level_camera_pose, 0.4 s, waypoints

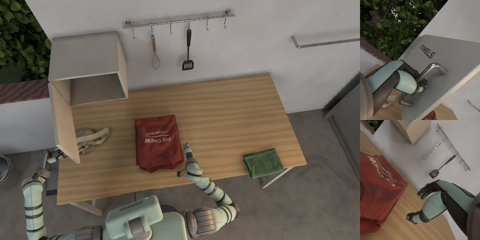R 37 1357 502, -6 91 42, -13 -42 90, 50, tips 13 8 104, 18 71 105, 3 71 105. L -548 1121 420, 89 0 46, 46 -1 -89, 0, tips 12 -34 103, 18 -41 105, 3 -40 105. Base. Camera 2335, 0 89 46, 100 0 0
R509839375494591542487458590050t500500500i500500500m500500500 L363780355589500546546499411000t500500500i500500500m500500500 B500500500

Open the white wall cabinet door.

L350780353595500532532500405000t501498499i500502500
